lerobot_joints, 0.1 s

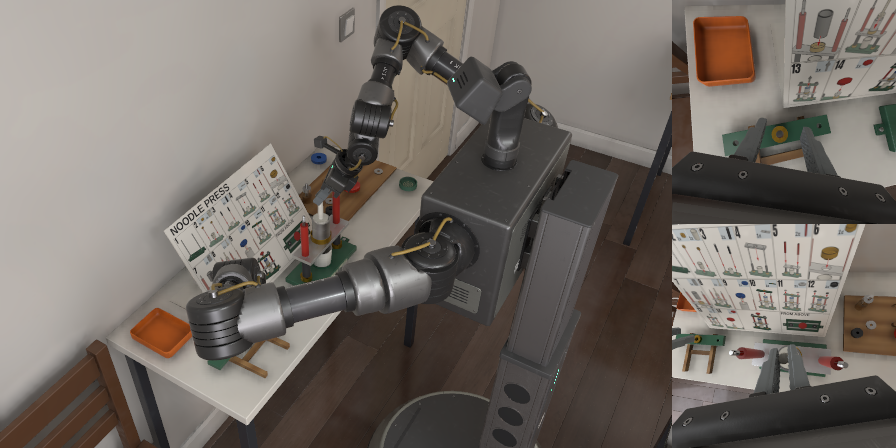R joints 116 4 -112 124 -65 -20 11, 491 -24 239, 49 16 -85, 29 -96 0, 12. L joints 92 55 -120 118 -39 -28 -59, 521 311 86, 45 -17 -88, -35 -94 0, 48. Torso joints 744. Base. Camera -260 1092 1322, 40 -64 -66, -85 -53 -1
{"right_j1.pos": 115.5, "right_j2.pos": 4.0, "right_j3.pos": -111.8, "right_j4.pos": 123.6, "right_j5.pos": -65.4, "right_j6.pos": -20.0, "right_j7.pos": 11.0, "right_grip.pos": 11, "left_j1.pos": 92.4, "left_j2.pos": 55.2, "left_j3.pos": -120.1, "left_j4.pos": 117.7, "left_j5.pos": -39.4, "left_j6.pos": -27.9, "left_j7.pos": -59.3, "left_grip.pos": 44, "t1.pos": 743.7, "forward.pos": 0.0, "left.pos": 0.0, "turn_left.pos": 0.0}

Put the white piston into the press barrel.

{"right_j1.pos": 114.9, "right_j2.pos": 3.8, "right_j3.pos": -112.2, "right_j4.pos": 123.5, "right_j5.pos": -65.3, "right_j6.pos": -20.6, "right_j7.pos": 11.0, "right_grip.pos": 0, "left_j1.pos": 92.4, "left_j2.pos": 55.1, "left_j3.pos": -120.1, "left_j4.pos": 117.7, "left_j5.pos": -39.4, "left_j6.pos": -27.9, "left_j7.pos": -59.3, "left_grip.pos": 44, "t1.pos": 743.6, "forward.pos": 0.0, "left.pos": 0.0, "turn_left.pos": 0.0}
